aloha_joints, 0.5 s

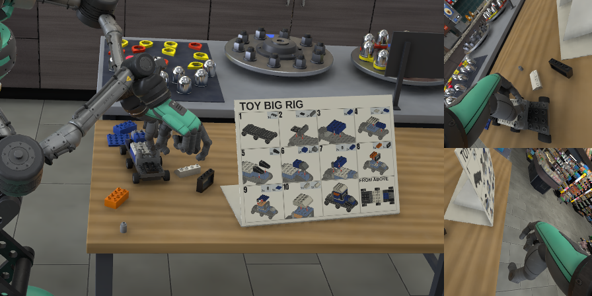R joints 38 44 -34 118 25 -97 59, 502 -222 204, 0 0 -100, 94 -35 0, 39, tips 15 10 115, 15 84 116, 6 43 74, -10 41 66, -21 39 59. L joints 80 21 -105 99 43 -94 128, 464 53 74, 1 -1 -100, -74 -67 0, 3, tips 16 -35 124, 16 -61 125, 6 -45 62, -11 -43 56, -22 -42 51. Torso joints 305. Base. Camera 350 -1650 969, 15 88 -46, 99 -12 8
[1.399, 0.369, -1.829, 1.724, 0.759, -1.649, 2.226, 0.03, 0.016, -0.035, 0.124, 0.016, -0.061, 0.125, 0.006, -0.045, 0.062, -0.011, -0.043, 0.056, -0.022, -0.042, 0.051, 0.668, 0.761, -0.592, 2.053, 0.444, -1.695, 1.028, 0.41, 0.015, 0.010, 0.115, 0.015, 0.084, 0.116, 0.006, 0.043, 0.074, -0.010, 0.041, 0.066, -0.021, 0.039, 0.059, 0.305, 0.000, 0.000, 0.000]

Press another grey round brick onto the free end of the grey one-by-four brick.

[1.392, 0.366, -1.832, 1.712, 0.753, -1.641, 2.224, 0.00, 0.016, -0.045, 0.121, 0.017, -0.051, 0.122, 0.006, -0.046, 0.062, -0.011, -0.043, 0.055, -0.022, -0.042, 0.051, 0.669, 0.760, -0.593, 2.051, 0.444, -1.694, 1.027, 0.41, 0.015, 0.010, 0.115, 0.015, 0.084, 0.117, 0.006, 0.043, 0.075, -0.010, 0.041, 0.065, -0.021, 0.039, 0.058, 0.305, 0.000, 0.000, 0.000]
